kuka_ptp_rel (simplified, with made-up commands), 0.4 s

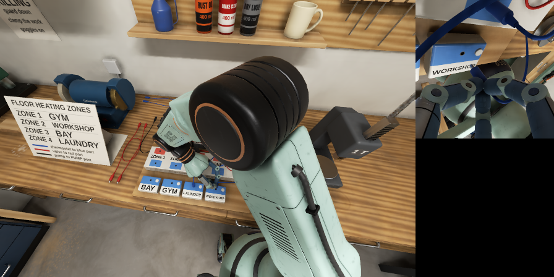R joints -51 35 107 -14 80 163, 229 215 115, -28 -66 -70, -10 -71 70, 1, tips 0 -10 147, 8 3 142, -7 1 142. Torso joints 313. Base. Camera 41 219 675, 57 7 -82, 13 -99 0

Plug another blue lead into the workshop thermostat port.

PTP_REL {A1 -0.03, A2 0.09, A3 -0.08, A4 0.02, A5 0.01, A6 0.02}
GRIP(0.0)
